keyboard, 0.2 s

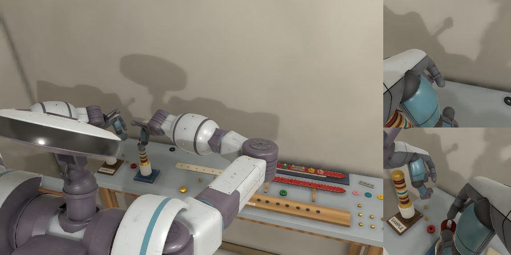R -295 925 1232, -44 90 0, -4 -2 100, 13, tips 24 33 133, 26 79 136, 9 54 83. L -388 952 1364, 42 90 9, 23 -1 -97, 28, tips 24 -24 133, 25 -92 135, 9 -54 92. Camera 1934, -4 57 82, 100 7 0

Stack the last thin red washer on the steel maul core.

R> d6 r1 x1 thumb 0 -1 1 index 0 3 1 middle 0 0 1
